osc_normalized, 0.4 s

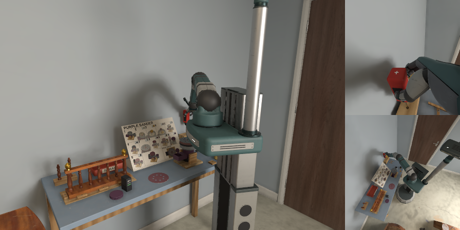R -50 -816 242, 44 -61 -66, -83 -55 -5, 36, tips 8 20 123, 22 70 125, 4 73 126. Base. Camera 413 972 684, -18 -95 -23, -98 19 0

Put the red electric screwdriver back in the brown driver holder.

[-0.001, -0.005, -0.031, 0.000, 0.000, 0.000, 0.56, 0.000, 0.000, 0.000, 0.000, 0.000, 0.000, 0.000, 0.000, 0.000, 0.000, 0.000, 0.000]
